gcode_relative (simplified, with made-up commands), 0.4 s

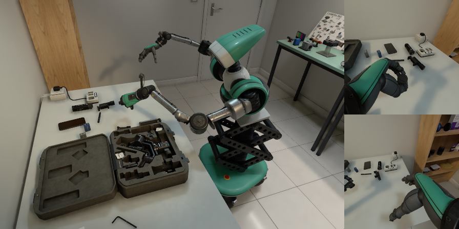R 613 -367 971, 19 57 -80, 94 -33 -1, 96, tips 15 -12 123, 21 106 124, 4 106 125, -13 107 122, -28 104 102. L 754 -35 846, 13 -62 -77, -98 -20 -1, 25, tips 15 -28 124, 24 -67 125, 5 -69 125, -10 -42 56, -22 -42 51. Base. Camera 643 1182 1615, -11 -80 -58, -99 12 2

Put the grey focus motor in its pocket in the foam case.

T2 G91 G1 X5.7 Y87.2 Z44.0 A-6.7 B-1.4 C5.2 S10.4
